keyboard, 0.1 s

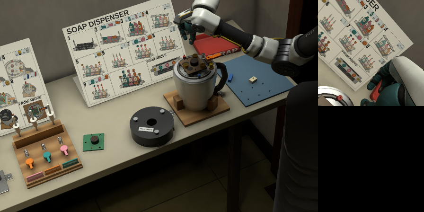R 16 1115 1461, 5 100 1, -57 2 82, 8, tips 15 30 124, 16 63 125, 6 44 74, -10 40 65, -21 39 59. Base. Camera 2150, -5 70 71, 100 7 0

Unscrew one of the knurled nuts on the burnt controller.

> a3 r1 s13 e6 j1 z3
